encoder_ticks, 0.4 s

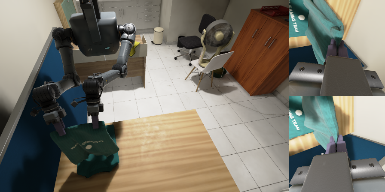R joints 51 -7 7 76 -13 -95 -84, 738 -185 1191, 53 14 -84, 84 5 54, 7. L joints 57 -17 -22 61 24 -89 96, 728 -23 1189, 53 -9 -84, 85 5 53, 8. Torso joints 518. Base. Camera 1139 151 1838, -65 13 -75, 19 98 1
2633,1965,2125,2910,1900,968,1096,7,2701,1850,1797,2745,2318,1040,3144,8,518,0,0,2048

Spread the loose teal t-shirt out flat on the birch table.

2630,1963,2123,2915,1900,966,1098,0,2696,1853,1796,2754,2319,1035,3143,0,518,0,0,2048
